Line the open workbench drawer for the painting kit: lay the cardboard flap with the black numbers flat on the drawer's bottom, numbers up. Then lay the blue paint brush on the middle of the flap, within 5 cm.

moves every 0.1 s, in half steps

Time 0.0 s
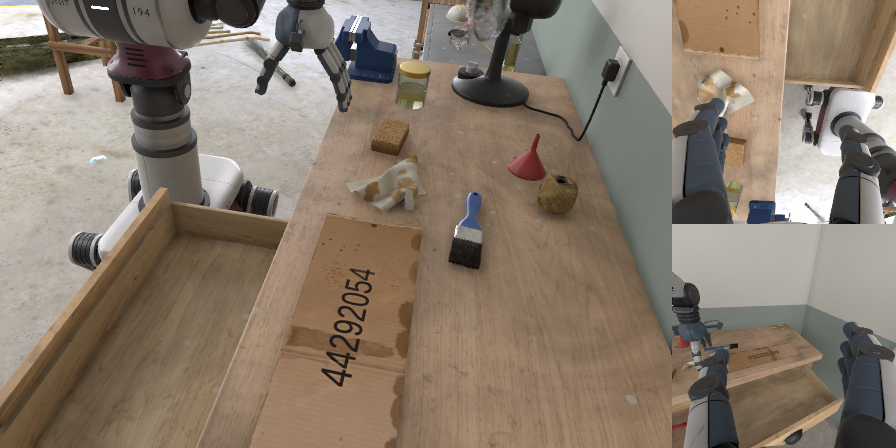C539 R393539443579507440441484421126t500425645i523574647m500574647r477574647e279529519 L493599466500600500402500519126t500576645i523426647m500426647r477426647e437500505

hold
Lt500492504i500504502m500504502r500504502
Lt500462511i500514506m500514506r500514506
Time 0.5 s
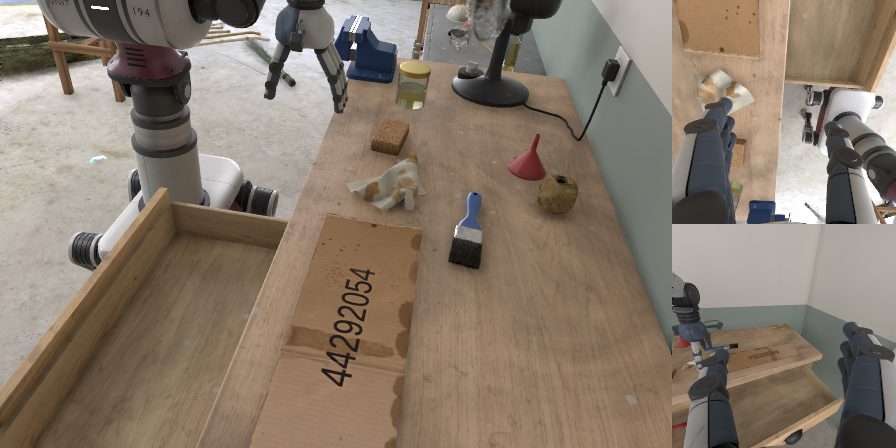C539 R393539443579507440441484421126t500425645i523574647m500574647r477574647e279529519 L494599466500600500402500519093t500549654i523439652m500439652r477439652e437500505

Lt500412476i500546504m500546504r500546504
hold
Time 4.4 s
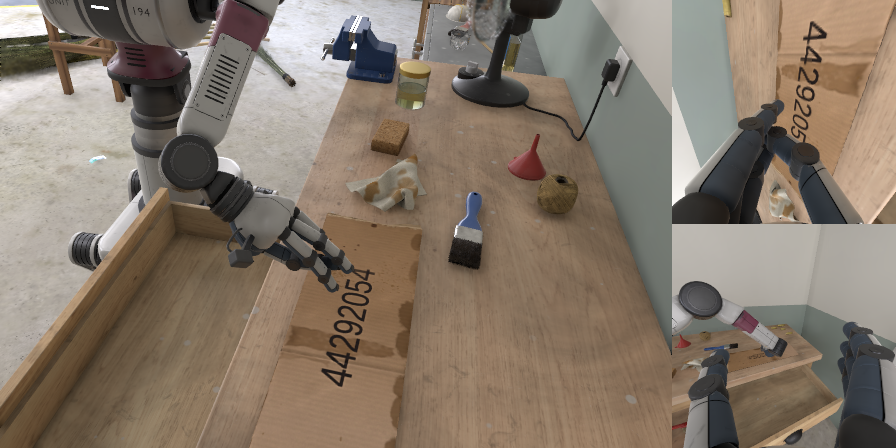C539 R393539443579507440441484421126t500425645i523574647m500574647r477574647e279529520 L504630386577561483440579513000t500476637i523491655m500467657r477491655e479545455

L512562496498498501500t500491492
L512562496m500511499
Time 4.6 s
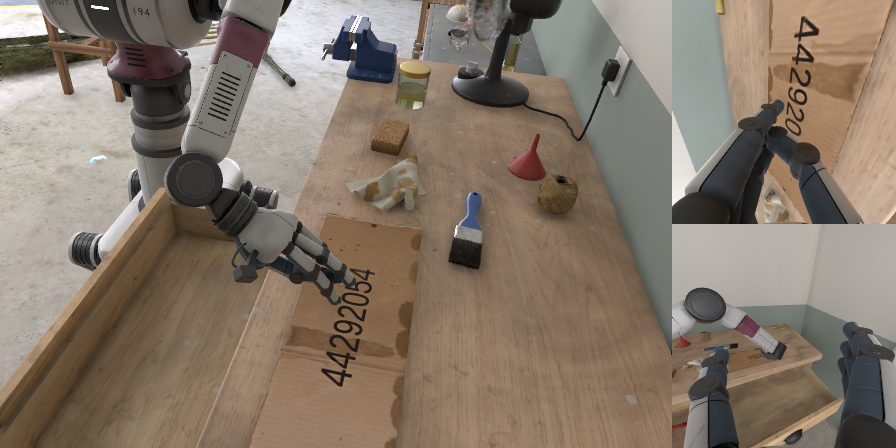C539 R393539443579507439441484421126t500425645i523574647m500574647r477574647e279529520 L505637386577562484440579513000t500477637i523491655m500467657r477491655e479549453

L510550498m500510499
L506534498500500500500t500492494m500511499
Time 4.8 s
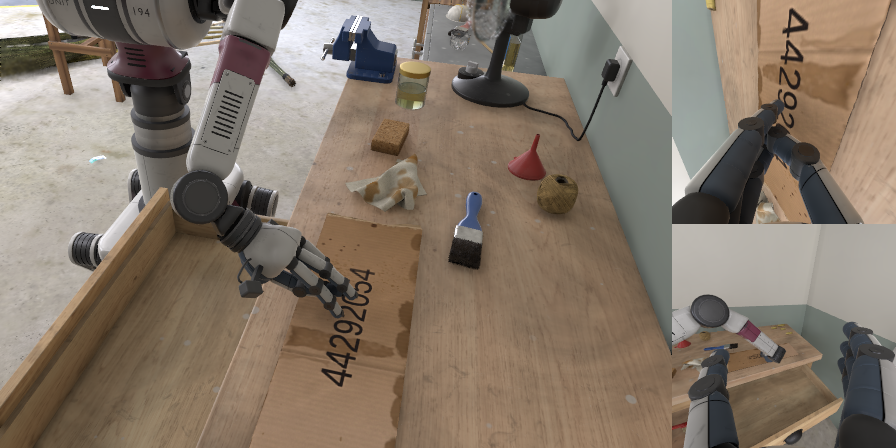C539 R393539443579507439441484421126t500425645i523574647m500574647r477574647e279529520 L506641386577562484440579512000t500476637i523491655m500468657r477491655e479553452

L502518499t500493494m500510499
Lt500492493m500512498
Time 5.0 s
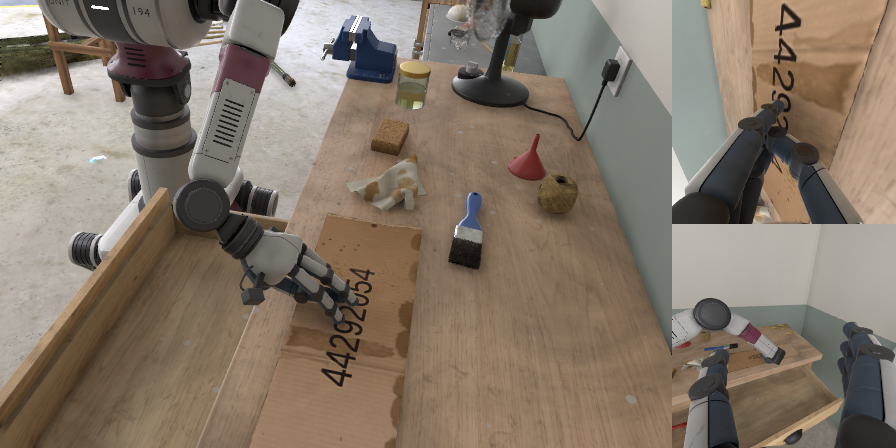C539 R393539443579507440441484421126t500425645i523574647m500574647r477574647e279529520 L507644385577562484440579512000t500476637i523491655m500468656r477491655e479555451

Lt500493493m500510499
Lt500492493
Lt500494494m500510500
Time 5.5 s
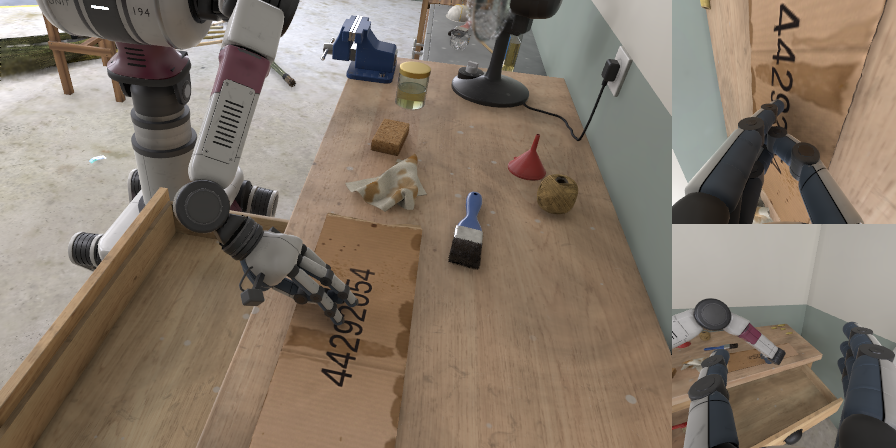C539 R393539443579507440441484421126t500425645i523574647m500574647r477574647e279529519 L507645385577562484440579512000t500476637i523491655m500468656r477491655e479555451

L500512500
L500512500t500493494
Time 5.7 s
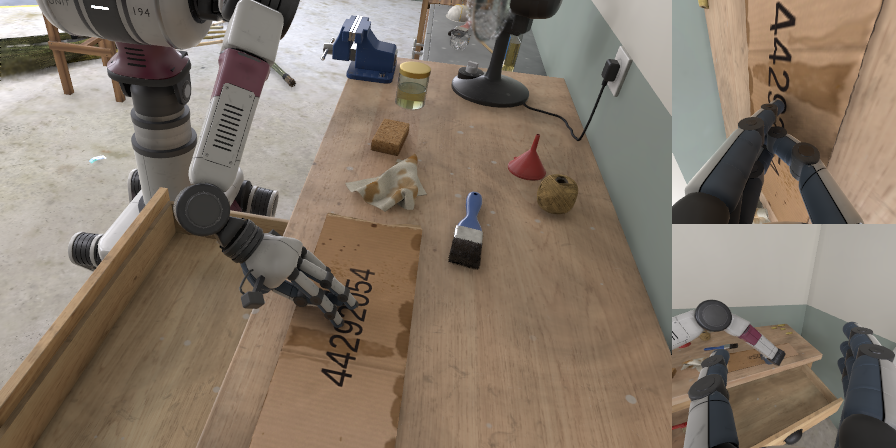C539 R393539443579507440441484421126t500425645i523574647m500574647r477574647e279529519 L507646385577562484440579512000t500476636i523491655m500467656r477491655e478556451

L500512500t500493494
L500512500t500492493m500512499
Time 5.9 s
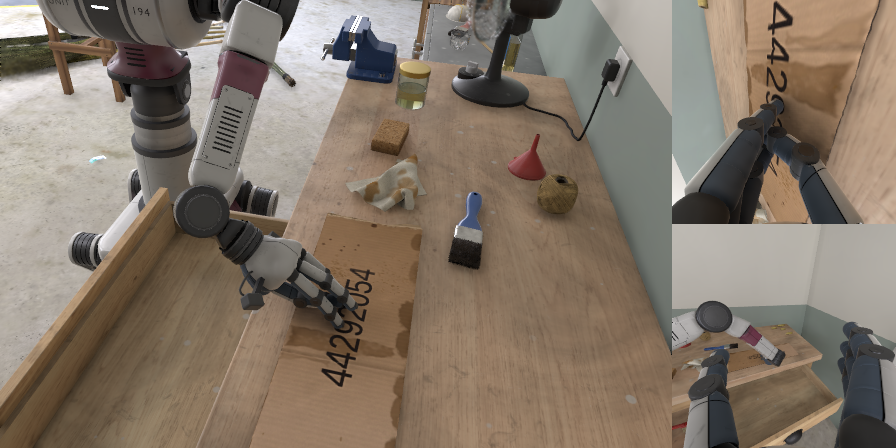C539 R393539444579507440441484421126t500425645i523574647m500574647r477574647e279529520 L507647385577561484440579512000t500476637i523489656m500467657r477489656e478557451

L500498500t500491493m500510499
Lt500493494
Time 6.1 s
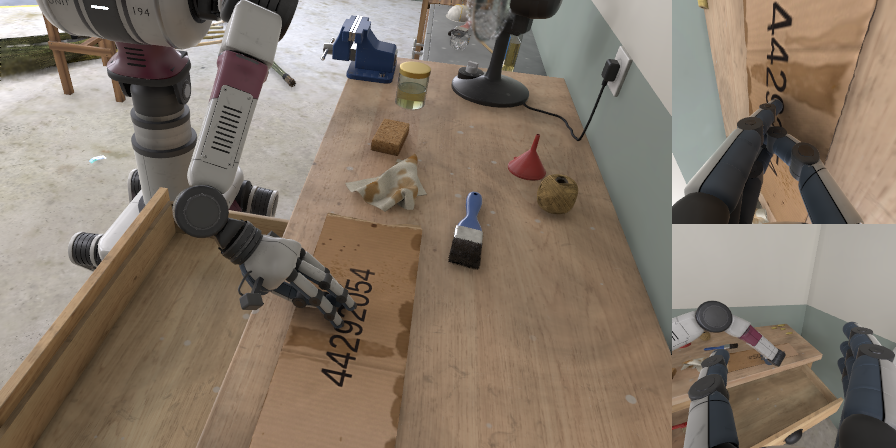C539 R393540443579507440441484421126t500425645i523574647m500574647r477574647e279529519 L506646385577562484440579512000t500476637i523490656m500468656r477489656e478557451

Lt500492493r500503499
Lt500493494
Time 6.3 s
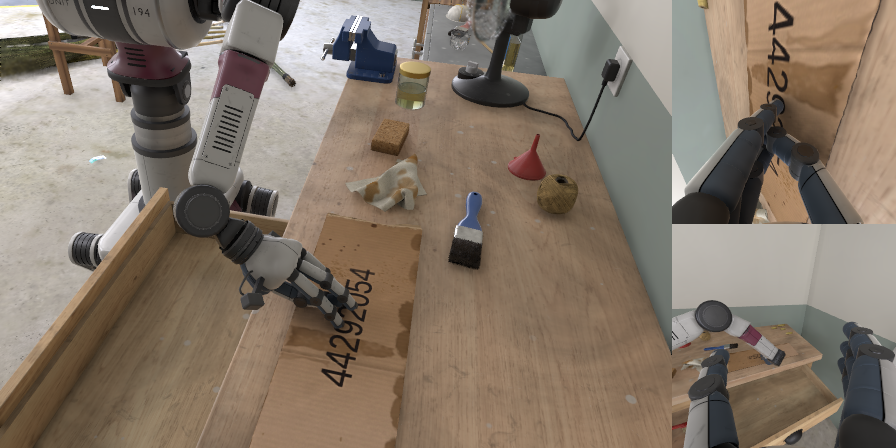C539 R393539443579507440441484421126t500425645i523574647m500574647r477574647e279529519 L507646385577562484440579512000t500476636i523490656m500467656r477490655e478556451

Lt500492493r500501500
Lr500501500
L500502500t500494495m500510499
L498504501t500493495
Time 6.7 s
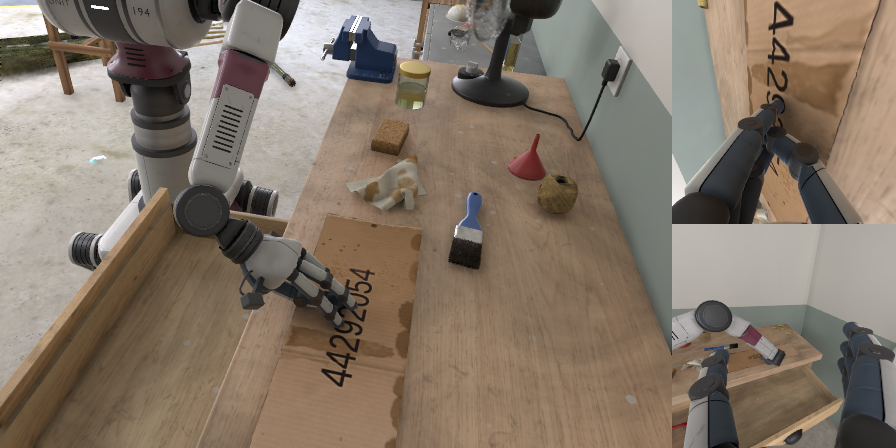C539 R393539443579507440441484421126t500425645i523574647m500574647r477574647e279529520 L507647385577562484440579512000t500476636i523490656m500467656r477490656e478556451

L487506502t500492494
L467506506t500494495m500510499
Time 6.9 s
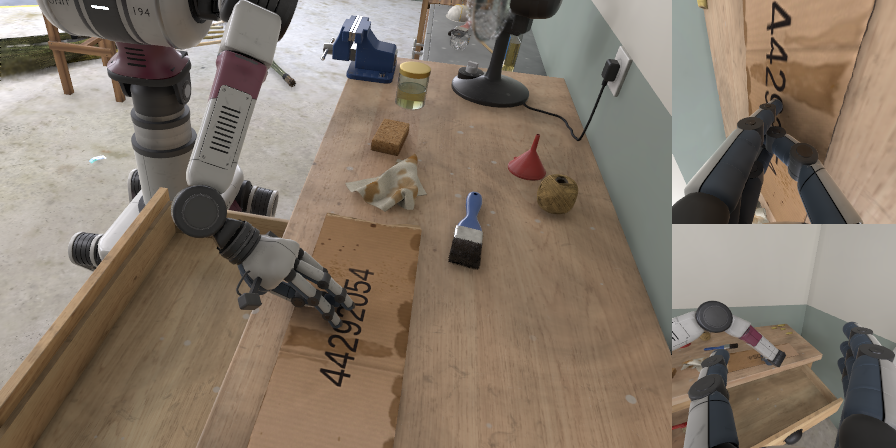C539 R393539443579507440441484421126t500425645i523574647m500574647r477574647e279529520 L505647386577561484440579512000t500475637i523488656m500467656r477488656e478557450

L446504510t500494494
L427502514t500493493i500504499m500511500r500505499
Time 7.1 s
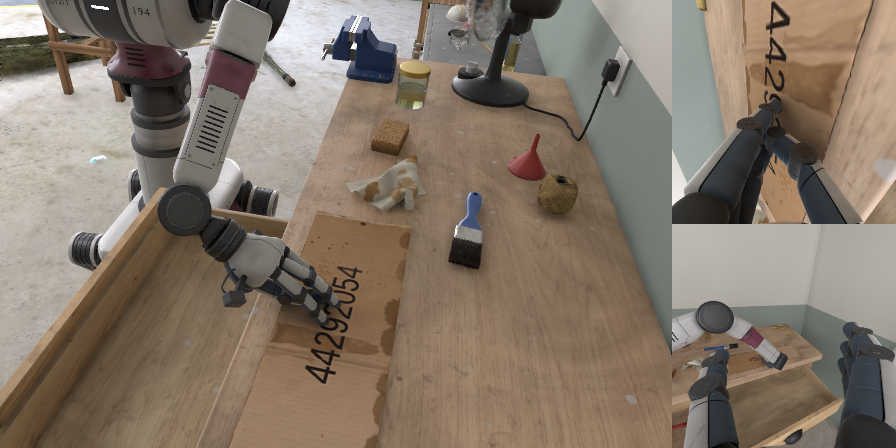C539 R393539443579507440441484421126t500425645i523574647m500574647r477574647e279529519 L499647387577561484440579512000t500475636i523488656m500467656r477488656e475556450

L418502515t500495494i500505499
L415502515r500506499
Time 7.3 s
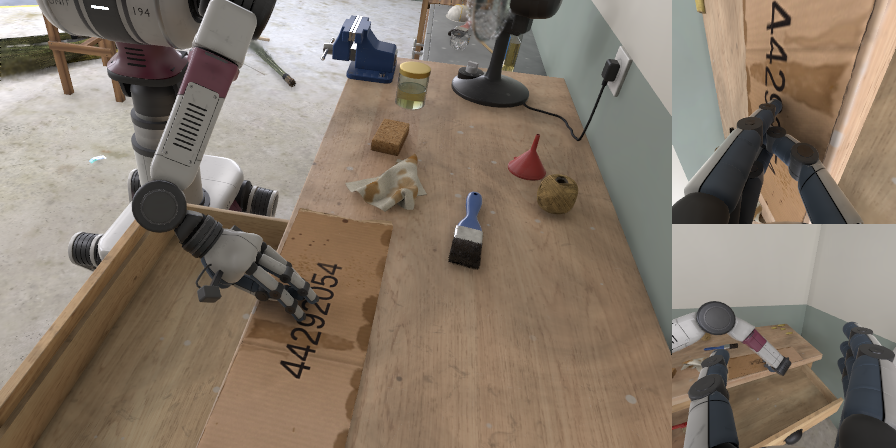C539 R393539443579507440441484421126t500425645i523574647m500574647r477574647e279529519 L490647389577561483440579512000t500476636i523488656m500467656r477488656e471556449

L421502513i500506499r500506499
L431502513t500493494m500512499
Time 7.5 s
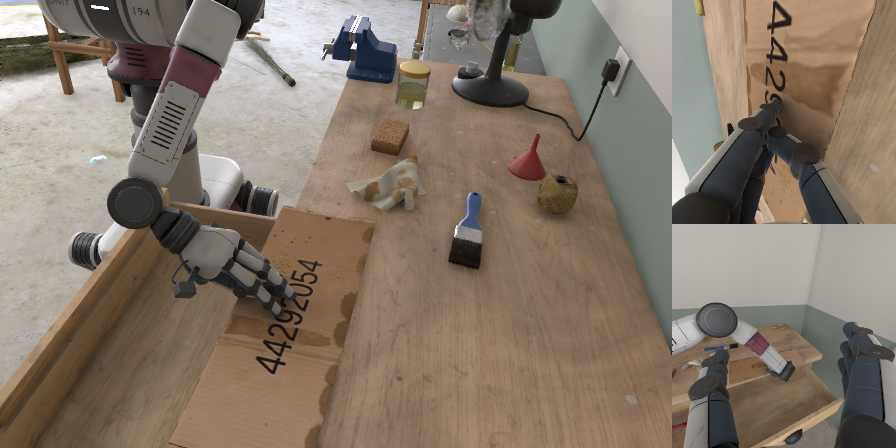C539 R393539443579507440441484421126t500425645i523574647m500574647r477574647e279529519 L482647390577561484440579512000t500476636i523489656m500468656r477489656e466555449

L439494513t500492494m500510499r500507498
L440482512t500491493
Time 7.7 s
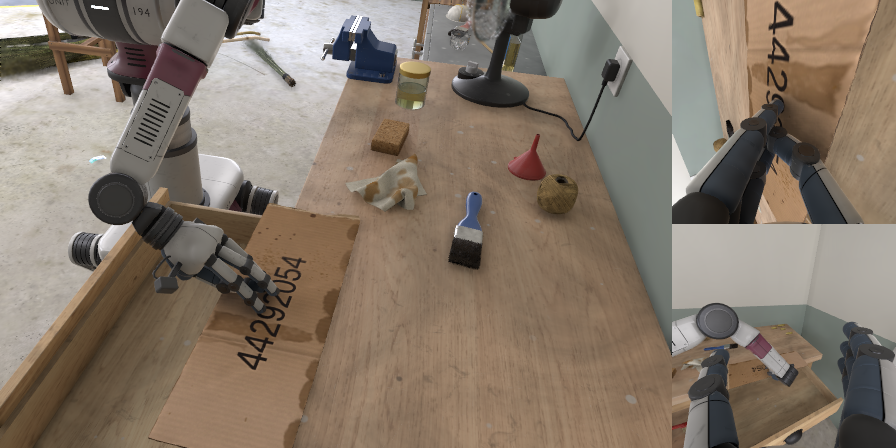C539 R393539443579507440441484421126t500425645i523574647m500574647r477574647e279529519 L476646392577562484440579512000t500476637i523492656m500468656r477492655e463555449

L430476512t500493494i500505499
L414486516t500492494i500500499r500499500
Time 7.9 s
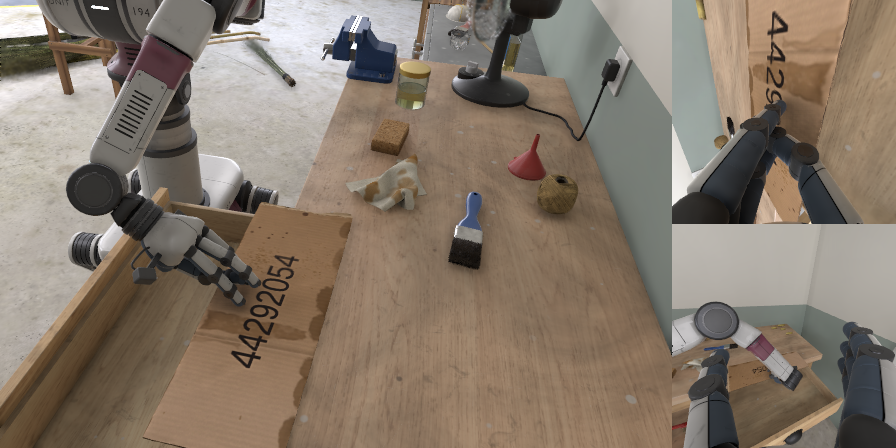C539 R393539443579507439441484421126t500425645i523574647m500574647r477574647e279529520 L468644393577562484440579512000t500476636i523494655m500467656r477495654e459553449

L423496515i500498500r500496501
L460500508t500493495i500497501
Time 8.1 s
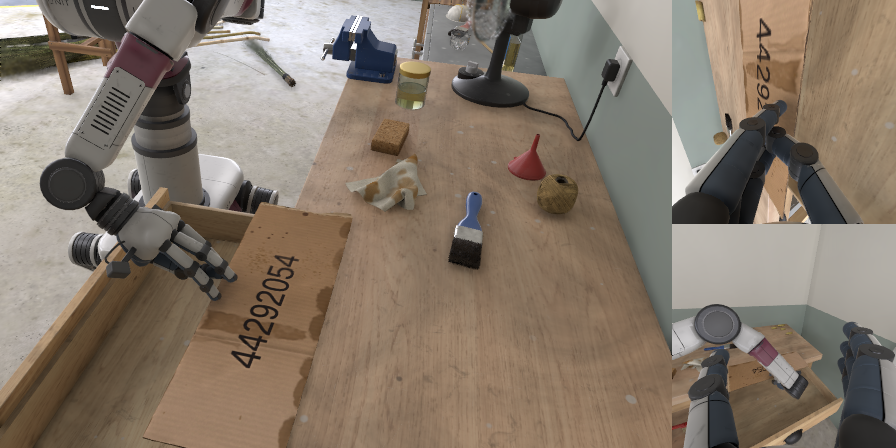C539 R393539443579507440441484421126t500425645i523574647m500574647r477574647e279529519 L461643394577562484440579512000t500475637i523493655m500467656r477493655e454554449

Lt500493493i500497501
hold
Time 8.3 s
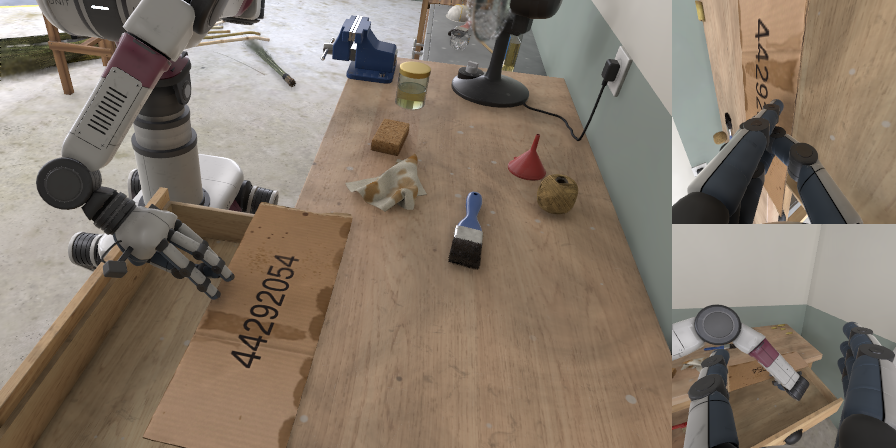C539 R393539443579507440441484421126t500425645i523574647m500574647r477574647e279529519 L461643395577562484440579512000t500475636i523491656m500467656r477492655e453554449

Lt500491491
Lt500496496i500495501r500499501
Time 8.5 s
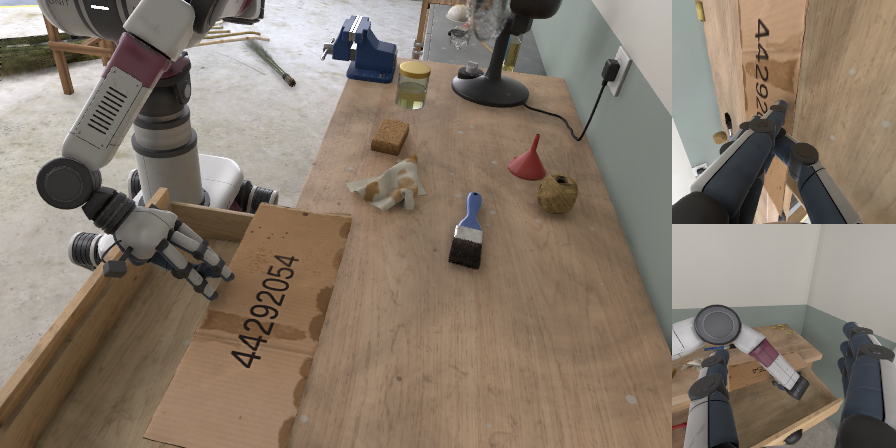C539 R393539443579507440441484421126t500425645i523574647m500574647r477574647e279529520 L461643395577562484440579512000t500475636i523496655m500467656r477491655e453554449

Lt500507504i500488502m500500501r500489502
L500500500t500535517i500465502m500484499r500470501
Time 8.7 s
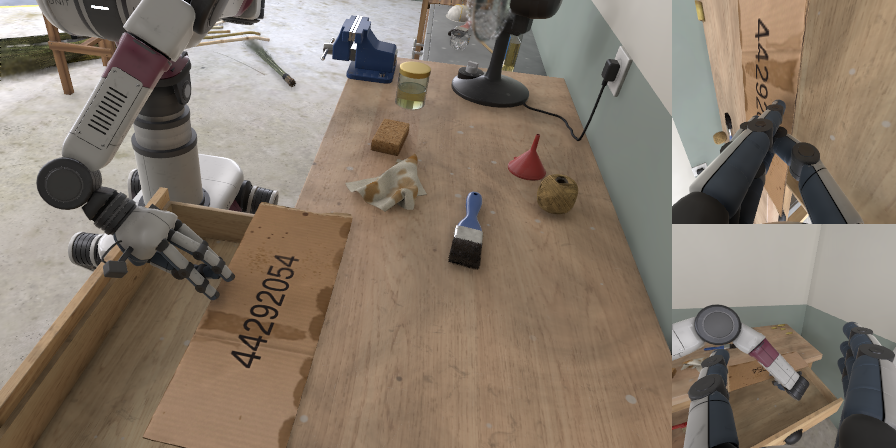C539 R393539443579507440441484421126t500425645i523574647m500574647r477574647e279529519 L461643395577562484439579512000t500478638i523491656m500466657r477486657e453554449

Lt500567518i500450498m500465494r500448495
Lt500593505i500438490m500463492r500451492
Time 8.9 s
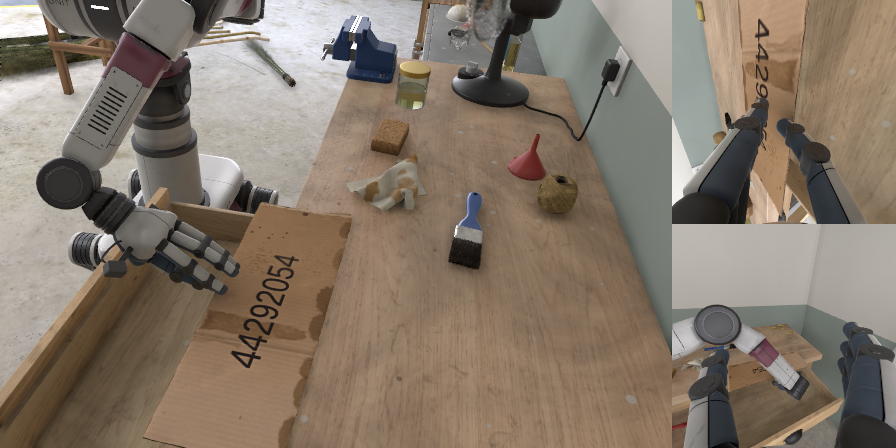C539 R393539443579507440441484421126t500425645i523574647m500574647r477574647e279529519 L461643395577562484439579512029t500500650i523473658m500454656r477467657e453554449

Lt500577494i500458491m500468490r500459489
Lt500549489i500475492m500484494
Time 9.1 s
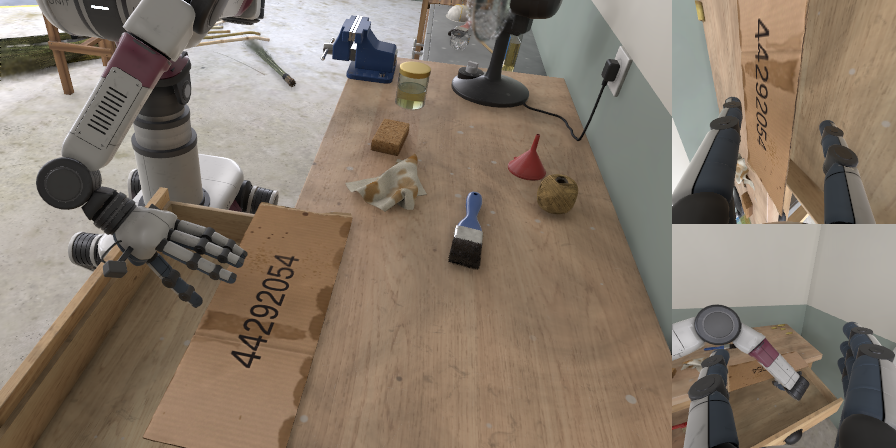C539 R393539443579507440441484421126t500425645i523574647m500574647r477574647e279529519 L461643395577562484439579512117t500562651i523439653m500427649r477433650e453554449

Lt500524490i500490495m500492496
Lt500511495i500489494
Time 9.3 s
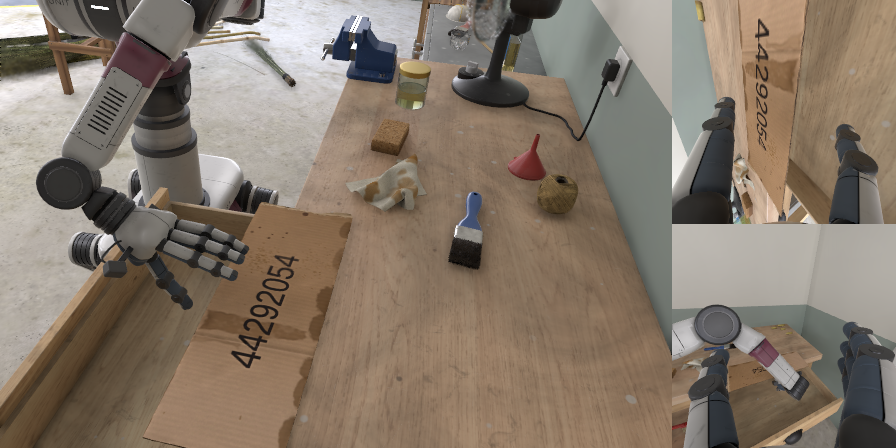C539 R393539443579507440441484421126t500425645i523574647m500574647r477574647e279529520 L461643395577562484440579512126t500573646i523435652m500424647r477427647e453554449

L503504501t500501499i500495495m500504500r500503500
L515516497501500497500t500490500i500504496m500513500r500512500
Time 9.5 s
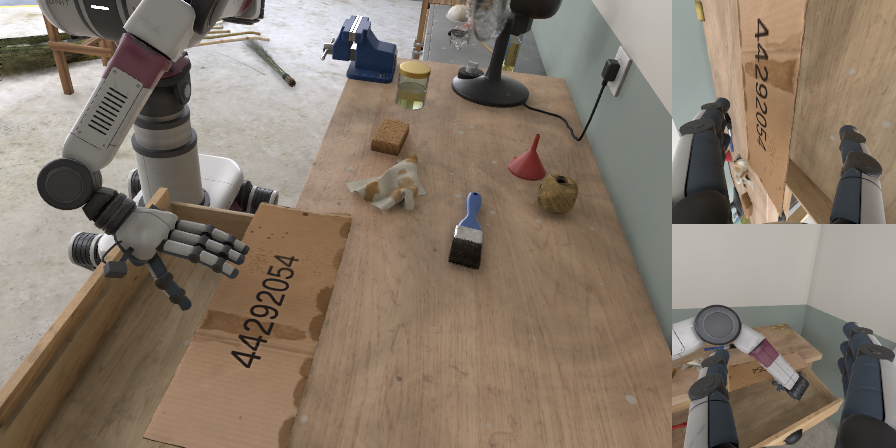C539 R393539443579507440441484421126t500425645i523574647m500574647r477574647e279529520 L461644395577562484439579512126t500576645i523431649m500424647r477427647e454554449

L530528494499498496500i500507498r500512500
L544524489498498494500t500490500i500508499m500509499r500511500
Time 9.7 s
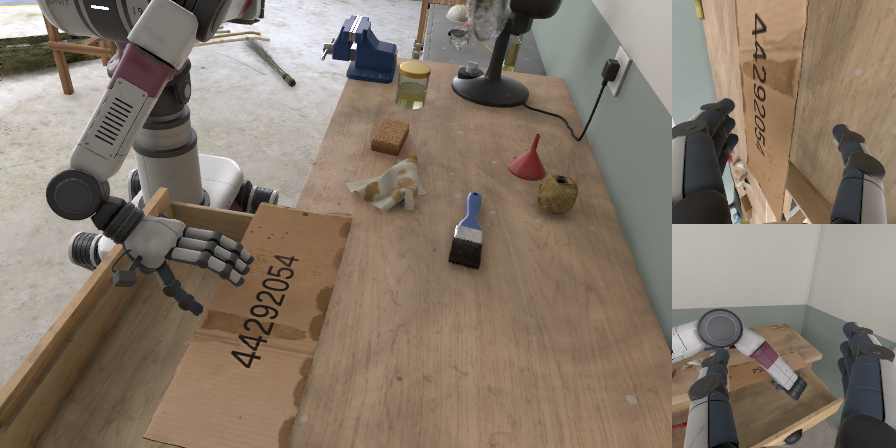C539 R393539443579507440441484421126t500425645i523574647m500574647r477574647e279529520 L465647394578560484441580512113t500567645i523437647m500436647r477438647e454557448

L548512489498500494500t500492499i500509499m500509499r500511499
L540504492499500496500t500493500i500510500m500510500r500511500
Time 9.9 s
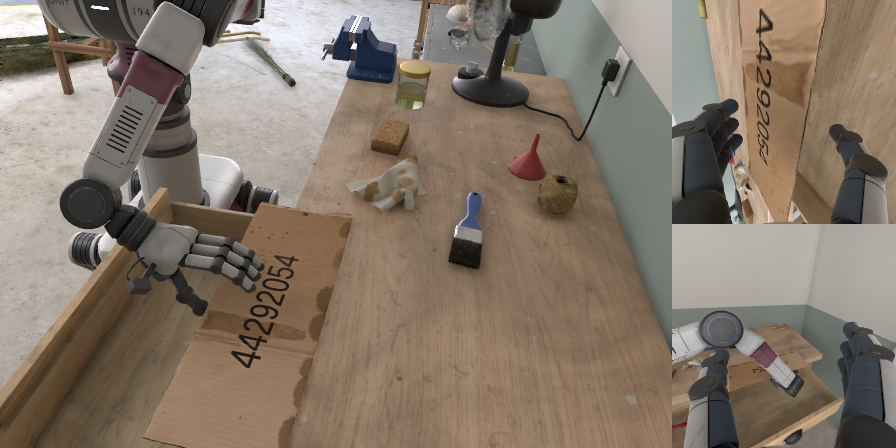C539 R393539443579507440441484421126t500425645i523574647m500574647r477574647e279529520 L470648392580558484443581511104t500563645i523443647m500441647r477444647e456558448

L528502495t500493500i500511500m500511500r500512500
L513502498t500493500i500511500m500512500r500512500
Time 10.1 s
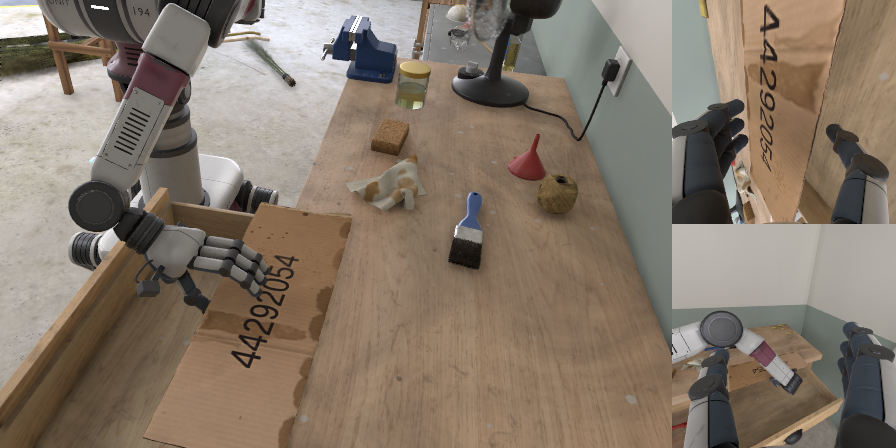C539 R393539443579507440441484421126t500425645i523574647m500574647r477574647e279529520 L472648392580558484443582511094t500559645i523449647m500447647r477451647e457558448

L504500499499500498500t500492500i500511500m500512500r500512500
Lt500492500i500511500m500512500r500512500
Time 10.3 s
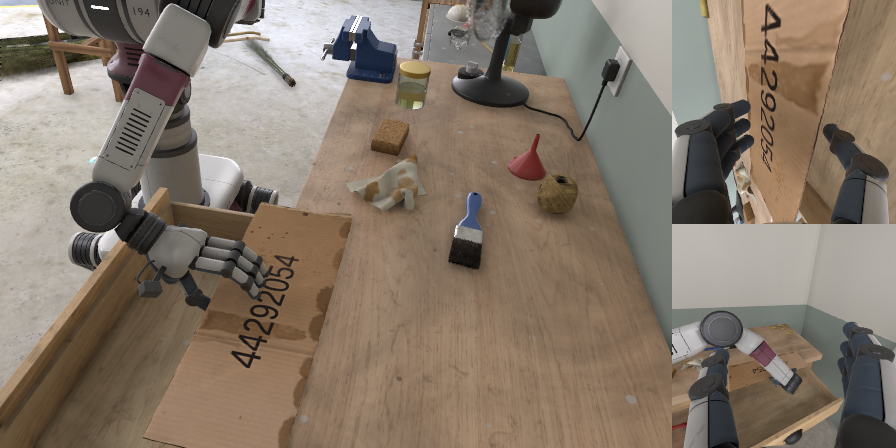C539 R393539443579507440441484421126t500425645i523574647m500574647r477574647e279529520 L473648392580557484444582511083t500555645i523455647m500455647r477458647e457558448

L500500500t500491500i500512500m500512500r500505500
Lt500490500i500505500m500505500r500505500
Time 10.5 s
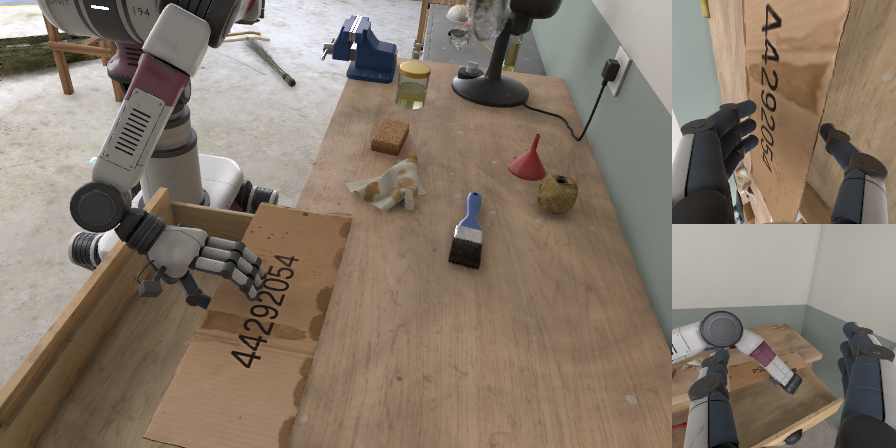C539 R393539443579507440441484421126t500425645i523574647m500574647r477574647e279529519 L473648392580557484444582511072t500551646i523462647m500461647r477462647e457558448

Lt500490500i500505500m500505500r500504500
Lt500492500i500509500m500510500r500510500
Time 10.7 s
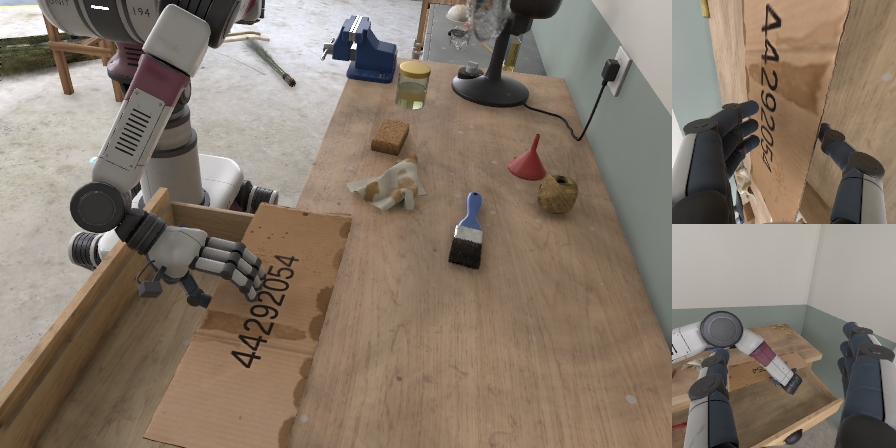C539 R393539443579507440441484421126t500425645i523574647m500574647r477574647e279529519 L473648392580557484444582511067t500546646i523463647m500462647r477463647e457559448

Lt500477499i500508502m500508502r500507502
Lt500481501i500516497m500516497r500515497
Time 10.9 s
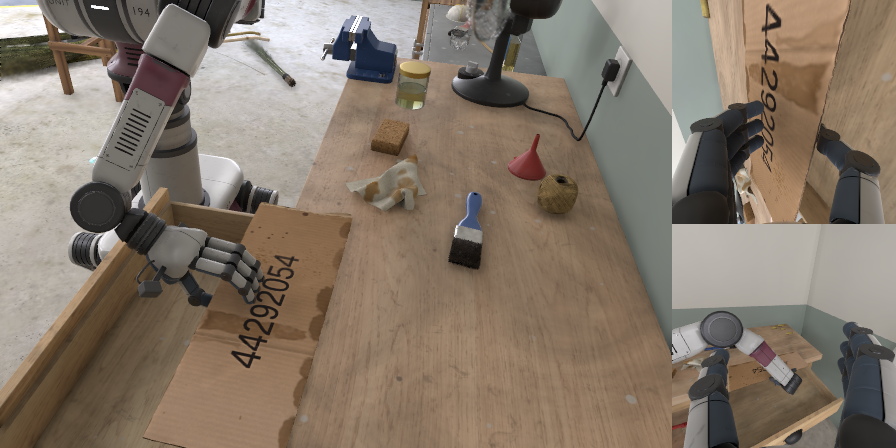C539 R393539443579507440441484421126t500425645i523574647m500574647r477574647e279529519 L473648392580557484444582511049t500536646i523470648m500469648r477470648e457558448

Lt500482501i500516497m500516497r500516497
Lt500483500i500516496m500516496r500516496
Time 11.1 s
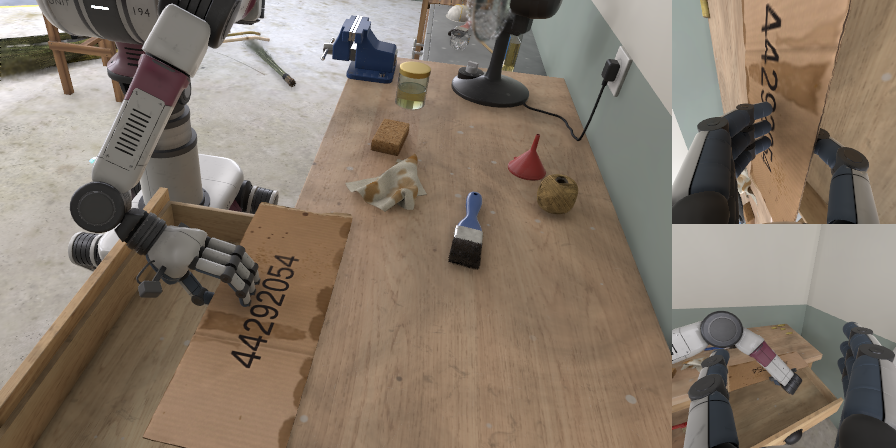C539 R393539443579507440441484421126t500425645i523574647m500574647r477574647e279529519 L473648392580557484444582511029t500526646i523480645m500480645r477480645e457558448

Lt500482498i500513497m500513497r500513497
Lt500484498i500513497m500512497r500512497
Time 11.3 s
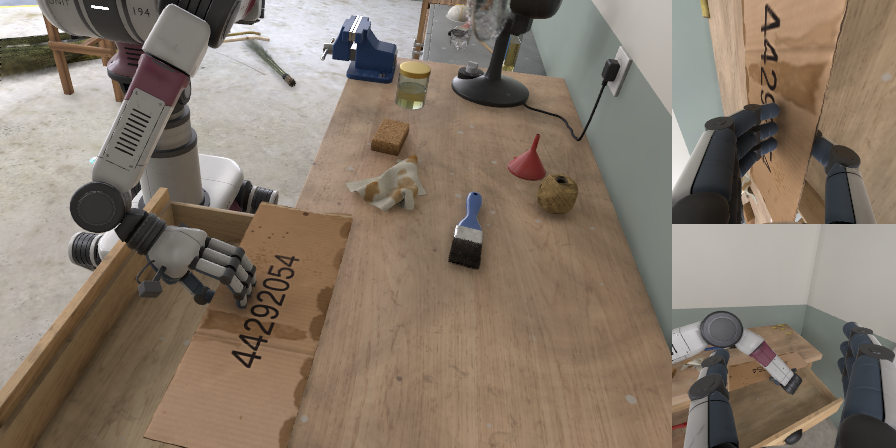C539 R393539443579507440441484421126t500425645i523574647m500574647r477574647e279529519 L473648392580557484444582511016t500519646i523486644m500486644r477486644e457558448

Lt500489498i500512496m500512497r500512497
Lt500491498i500512496m500511497r500511497
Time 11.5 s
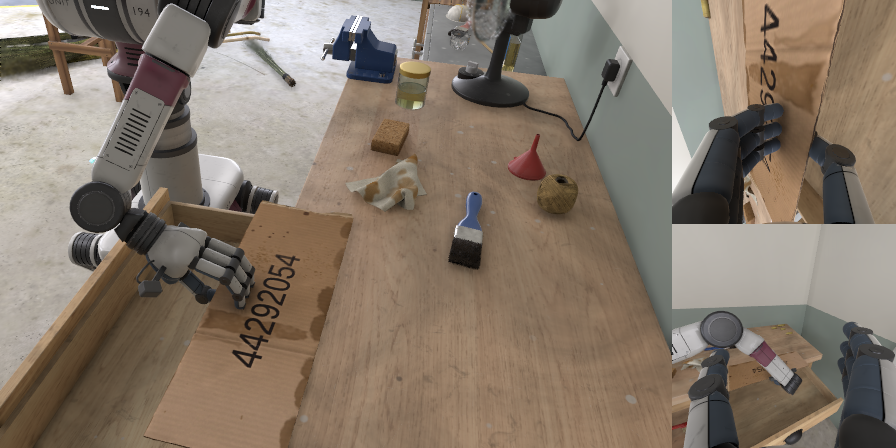C539 R393539443579507440441484421126t500425645i523574647m500574647r477574647e279529520 L473648392581557484444582511006t500514646i523490643m500490643r477490643e457558448

Lt500487496i500513495m500512496r500512496
L500502500501500502500t500481494
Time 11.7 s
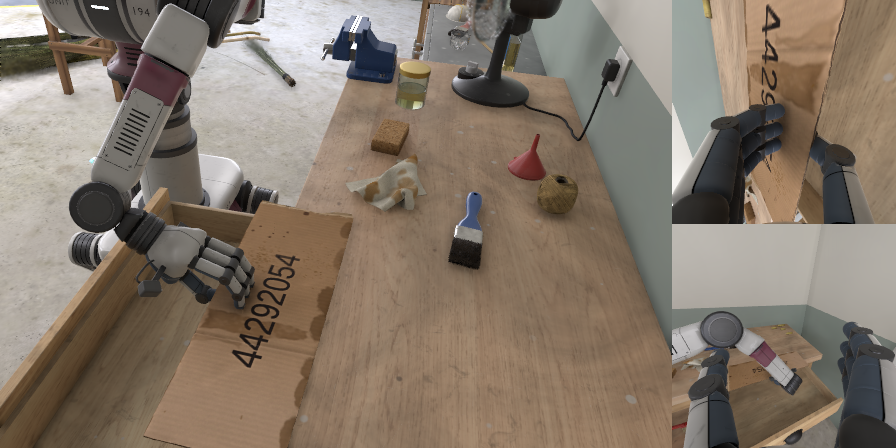C539 R393539443579507440441484421126t500425645i523574647m500574647r477574647e279529519 L473648392581556484445583511005t500514646i523491643m500491644r477491644e457559448

Lt500478491i500511495
Lt500477490
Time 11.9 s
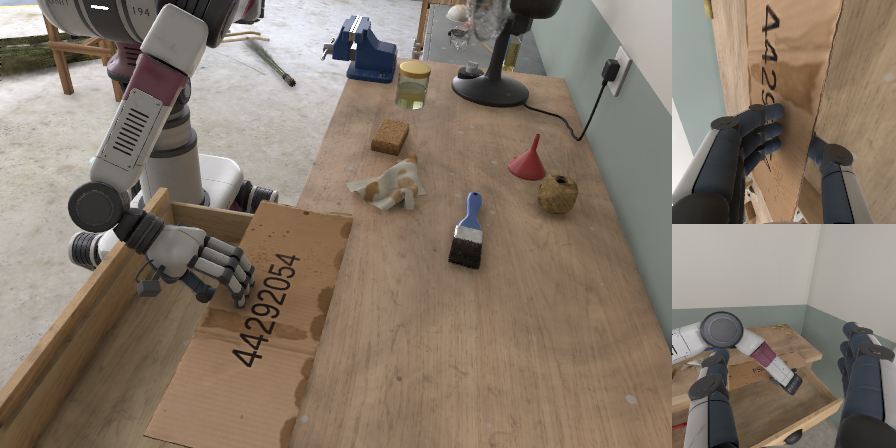C539 R393539443579507440441484421126t500425645i523574647m500574647r477574647e279529519 L473647392581556484445583511003t500511646i523491644m500491644r477491644e457559448

Lt500476488
L500488500t500475486
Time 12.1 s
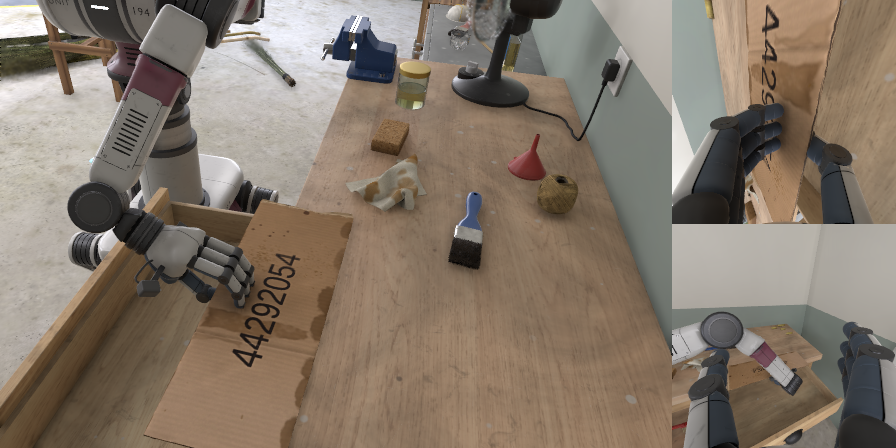C539 R393539443579507440441484421126t500425645i523574647m500574647r477574647e279529519 L473647392582555484446583511002t500510645i523490644m500490644r477490644e456559448

L498460501
L494436502502500506500
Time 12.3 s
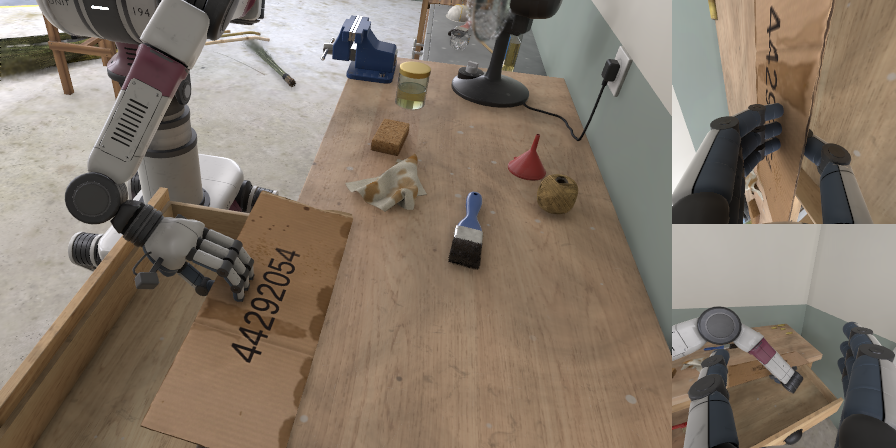C539 R393540443579507440441484421126t500425645i523574647m500574647r477574647e279529519 L473644392581556484445583511000t500508644i523490644m500490644r477490644e457556449

L487422502502500506500
L470422506
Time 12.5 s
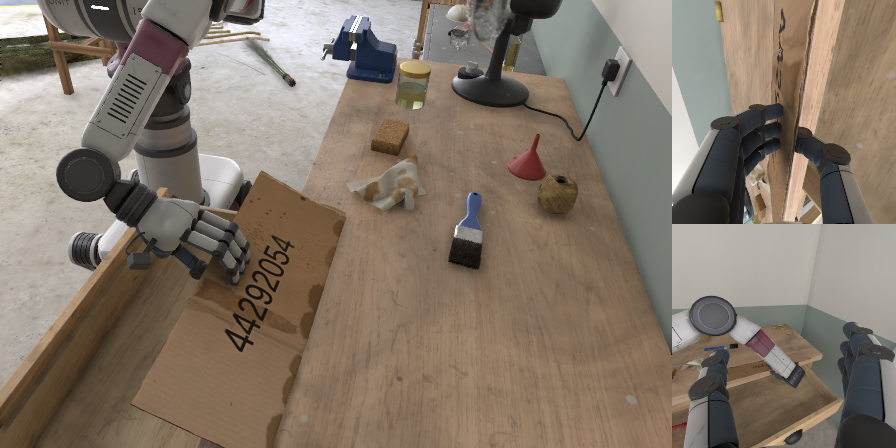C539 R393539443579507440441484421126t500425645i523574647m500574647r477574647e279529519 L470634392580558484443582511000t500507644i523491644m500491644r477491644e459550450

L451430510501500504500
L428448516
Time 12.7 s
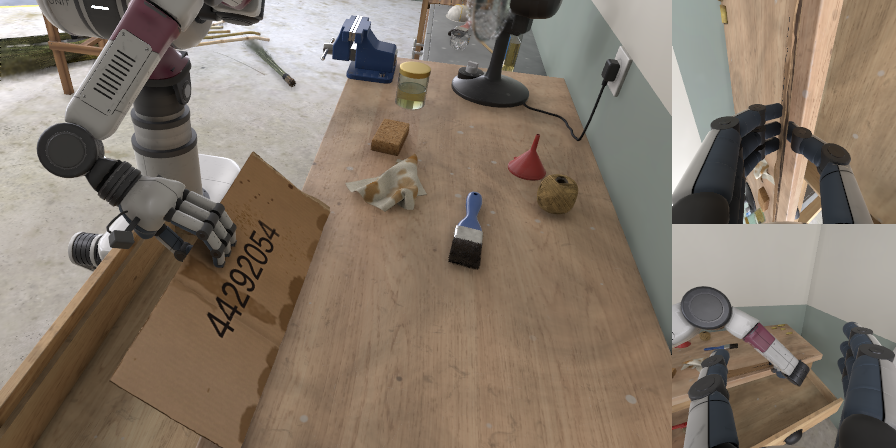C539 R393539443579507440441484421126t500425645i523574647m500574647r477574647e279529519 L464627394579559484442581512000t500506643i523491644m500491644r477490644e458545452

L409470519499498503500
L406490522
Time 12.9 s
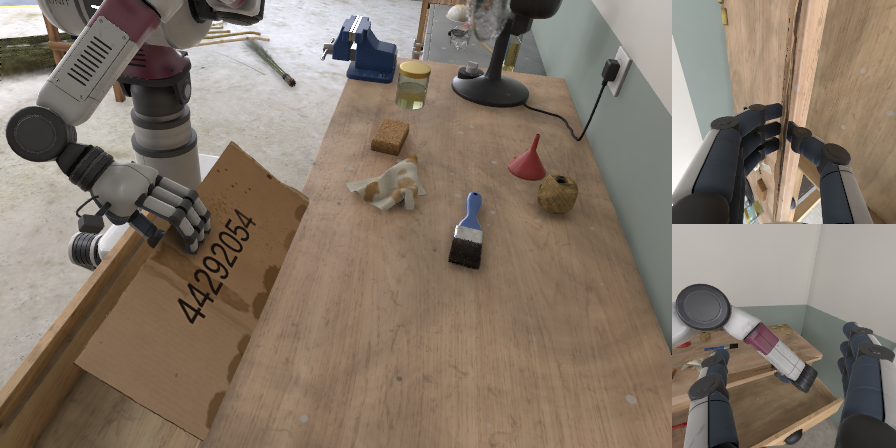C539 R393539443579507440441484421126t500425645i523574647m500574647r477574647e279529519 L457625396579559484442580511000t500506643i523491644m500491644r477490644e453543453

L413500519501500502500e442506504
L433504515
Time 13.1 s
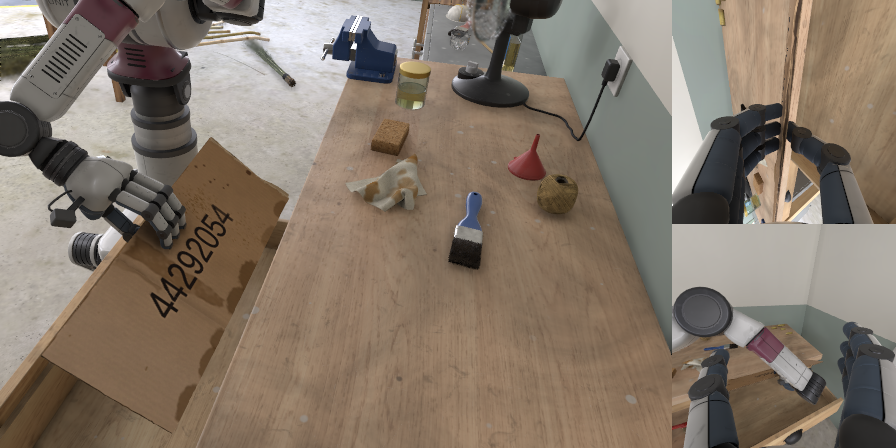C539 R393539443579507440441484421126t500425645i523574647m500574647r477574647e279529520 L446625398578560484441580512000t500506643i523491644m500491644r477490644e447544454

L452502511
L473502507
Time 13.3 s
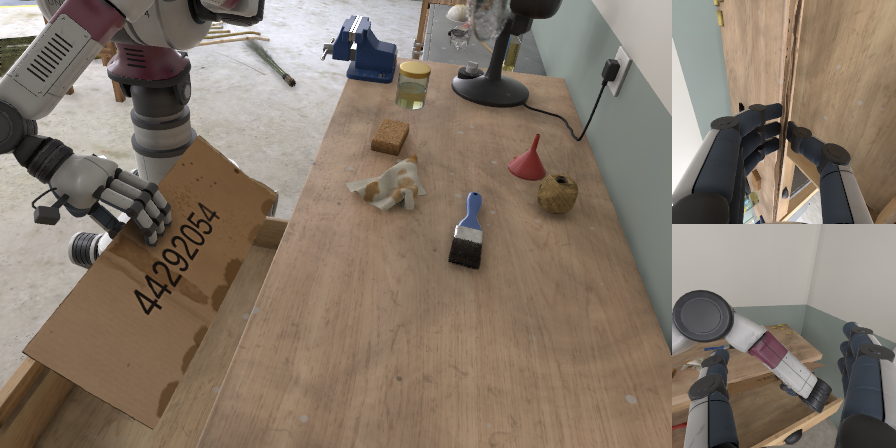C539 R393539443579507440441484421126t500425645i523574647m500574647r477574647e279529520 L441625399578560484441580512000t500506643i523491644m500491644r477490644e443544454

hold
hold
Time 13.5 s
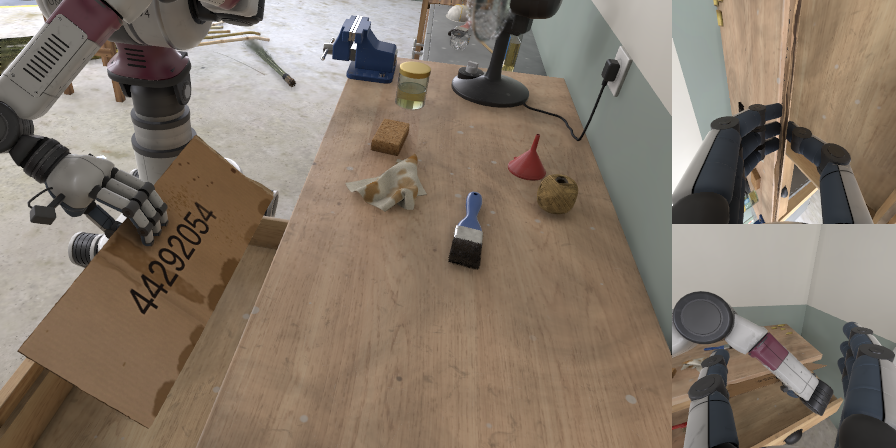C539 R393539443579507440441484421126t500425645i523574647m500574647r477574647e279529520 L441625399578560484441580512000t500506643i523491644m500491644r477490644e442545454

hold
hold
L500530500502500506500
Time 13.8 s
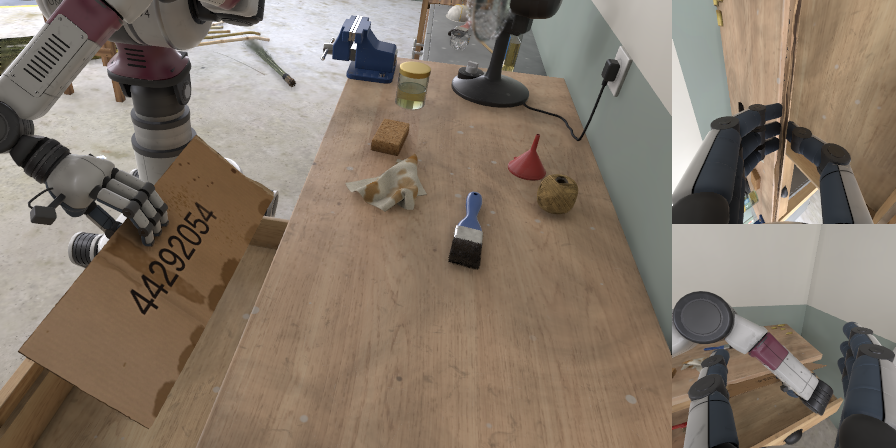C539 R393539443579507440441484421126t500425645i523574647m500574647r477574647e279529520 L441625399578560484441580512000t500506643i523491644m500491644r477490644e442545454

L500562500504500512500
L502586499504500517500
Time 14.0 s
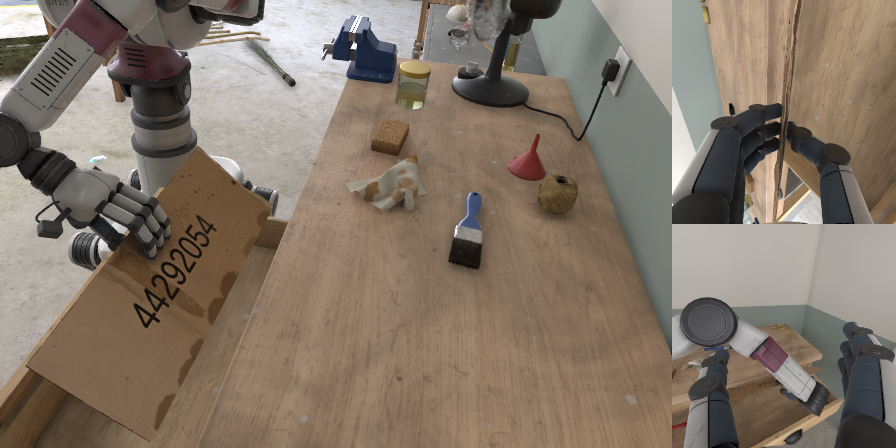C539 R393539443579507440441484421126t500425645i523574647m500574647r477574647e279529520 L441634399575565486437576513000t500506643i523491644m500491644r477490644e443548453

L502594499503500518500
L501596502502500520500
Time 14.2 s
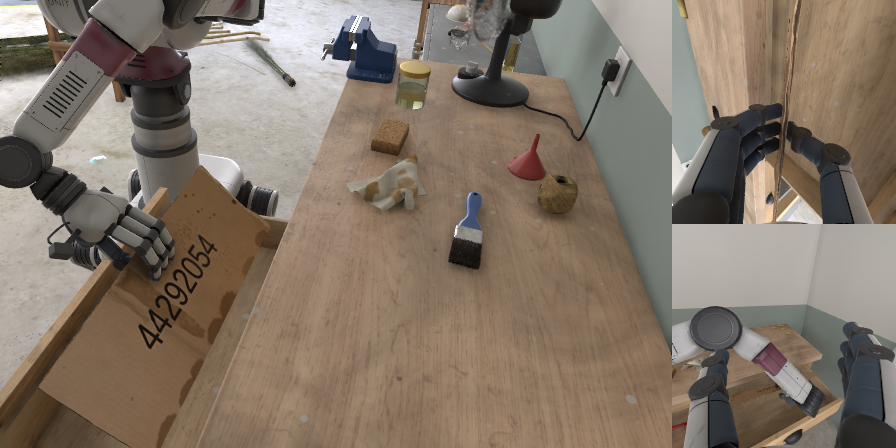C539 R393539443579507439441484421126t500425645i523574647m500574647r477574647e279529520 L441641399572568486433573514000t500506643i523491644m500491644r477490644e445553450

L503592501504500519500
L504580499503500515500
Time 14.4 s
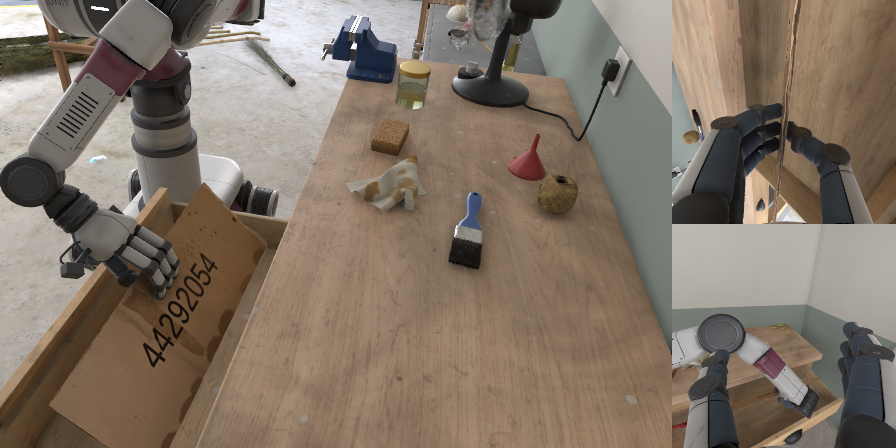C539 R393539443579507440441484421126t500425645i523574647m500574647r477574647e279529520 L441654399566574488427567515000t500506643i523491644m500491644r477490644e447558449

L506566498501500509500
L507556500499500506500
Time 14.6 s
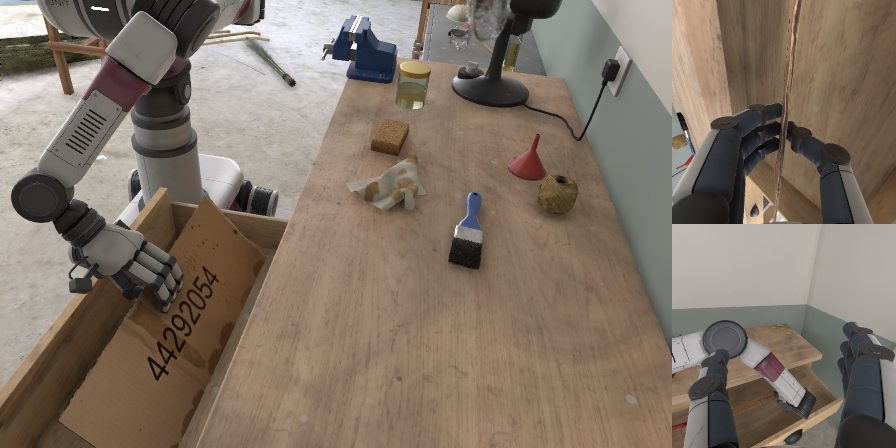C539 R393539443579507440441484421126t500425645i523574647m500574647r477574647e279529520 L442660399564576488425565515000t500506643i523491644m500491644r477490644e448563448

L512552499
L513550498
